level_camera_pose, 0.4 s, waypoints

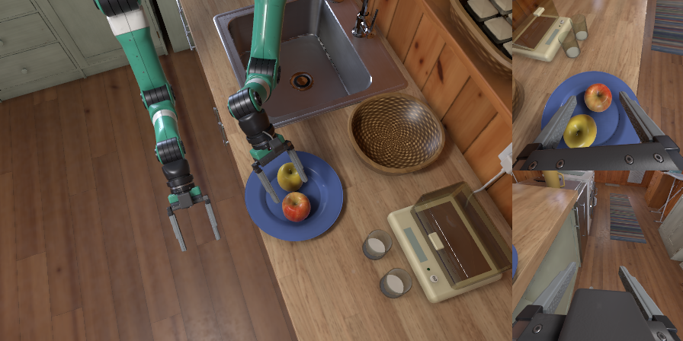R -204 989 296, 26 54 -80, -95 0 -31, 80. L 30 911 406, 41 75 -52, -79 0 -62, 80. Base. Camera 1940, -5 89 45, 100 6 0
R449747324526554420405500469080 L508728351541575448421500438080 B500500500

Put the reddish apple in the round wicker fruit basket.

L508735352538579451421500438080
